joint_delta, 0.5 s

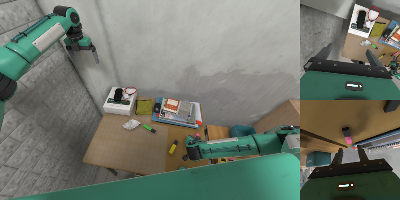R joints 35 53 -99 111 -5 -87 -47, 400 -358 70, 52 -47 -71, 68 73 1, 47. L joints 87 26 -75 56 79 -100 18, 773 247 474, 1 1 -100, -20 -98 -1, 110. Torso joints 813. Base. Head -8 50. Camera 132 -12 859, 63 -9 -77, -15 -99 0

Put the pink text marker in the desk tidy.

R485480501442493534516500 B500500500
